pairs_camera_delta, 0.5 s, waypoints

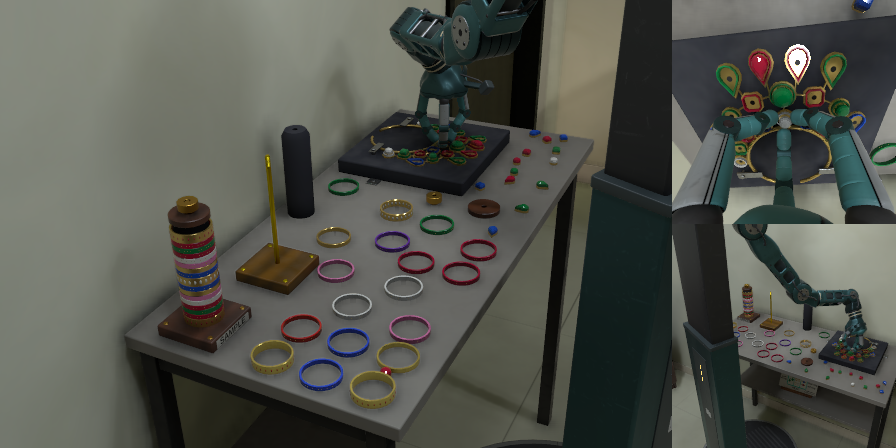R 214 -175 1686, 5 87 50, -90 25 -36, 18, tips 0 -17 152, 15 9 152, -15 8 152. Base. Camera 739, -5 -87 -49

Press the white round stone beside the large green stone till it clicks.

position x=+0 y=-6 z=-3 grip=+1 thumb thumb_x=+0 thumb_y=+0 thumb_z=+0 index index_x=-2 index_y=-1 index_z=+0 middle middle_x=+0 middle_y=+0 middle_z=+1 | base forward=+0 left=+0 turn_left=+0.0
